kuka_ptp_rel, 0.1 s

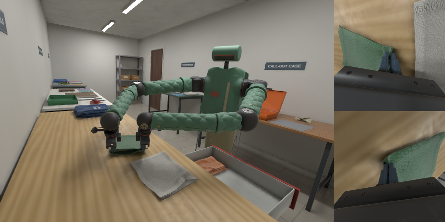R joints 85 38 -97 67 84 -103 -103, 910 -405 841, -31 -28 -91, -67 -61 42, 3. L joints 77 0 -85 64 100 -82 14, 799 -283 841, -32 -28 -91, 67 61 -42, 7. Torso joints 634. Base. Camera 1466 208 1264, -86 -45 -24, -48 88 6

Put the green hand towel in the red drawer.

R: PTP_REL {A1 -0.12, A2 -0.32, A3 -0.05, A4 -0.39, A5 -0.13, A6 0.03, A7 -0.01}
R: GRIP(0.0)
L: PTP_REL {A1 -0.20, A2 0.05, A3 0.09, A4 -0.29, A5 0.06, A6 0.01, A7 -0.33}
L: GRIP(6.4)
